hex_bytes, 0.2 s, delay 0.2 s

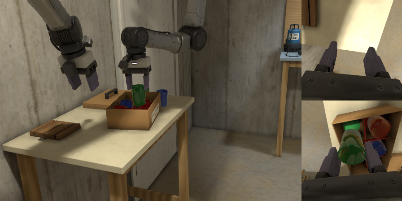R -60 267 1062, 0 100 0, -98 0 21, 51. L -213 212 894, 13 95 28, 91 0 -41, 55. Base. Camera 426, -2 29 96, 100 5 0

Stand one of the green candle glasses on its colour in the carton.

80A802991800800800800800800800800800800694800800800
